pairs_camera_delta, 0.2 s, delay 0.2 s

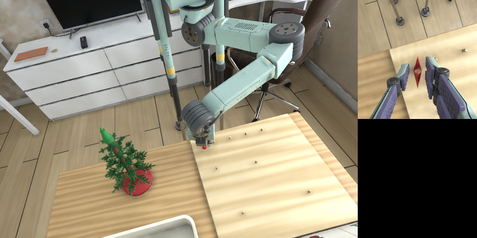R 92 78 790, 17 34 92, 98 -2 -18, 28. Camera 718, -15 -64 -75

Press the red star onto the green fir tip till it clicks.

position x=+2 y=+9 z=+10 rotation rx=-0.2 ry=+0.1 rz=+0.1
